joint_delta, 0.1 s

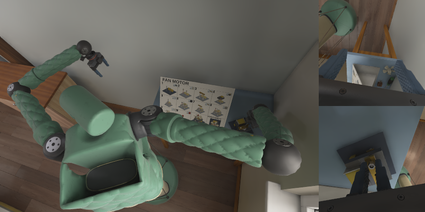R joints 62 138 -111 113 97 -45 -113, 23 -856 98, 0 0 -100, -99 15 0, 14. L joints 92 36 -80 117 104 -90 -43, 622 8 383, -12 -17 -98, 82 -58 0, 90. Torso joints 904. Base. Camera -312 -313 1296, 49 1 -87, -24 -96 -15

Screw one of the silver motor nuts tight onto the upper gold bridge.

R503500500500498497412500 B500500500
